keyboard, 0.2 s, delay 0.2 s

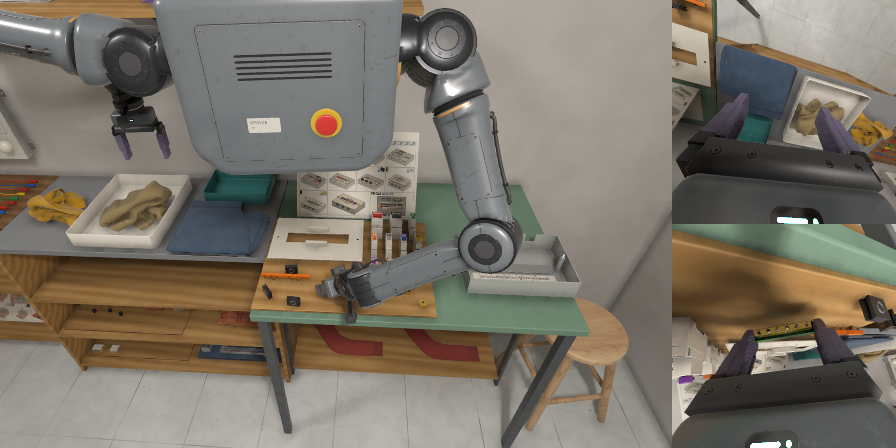R -30 882 784, -28 73 63, -91 0 -41, 79. L -523 549 966, 0 100 0, -100 0 -2, 94. Base. Camera 926, -2 64 77, 100 3 0

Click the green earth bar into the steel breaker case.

R> a5 r2 w5 k7 q15 l7 x10
